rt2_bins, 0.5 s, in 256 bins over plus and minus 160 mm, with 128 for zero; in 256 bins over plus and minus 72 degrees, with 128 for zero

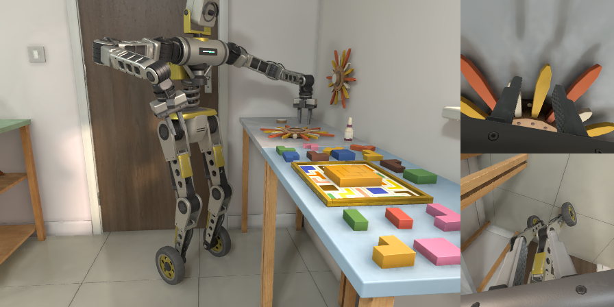R 382 -411 941, -8 39 -92, -30 -89 -35, 28. L 415 392 875, 0 1 -100, 99 16 0, 39. Base. Camera 1255 -1100 1145, -65 71 -26, 74 67 0

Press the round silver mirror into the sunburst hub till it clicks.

0 128 128 128 128 128 128 190 53 172 131 128 128 118 83 128 128 128
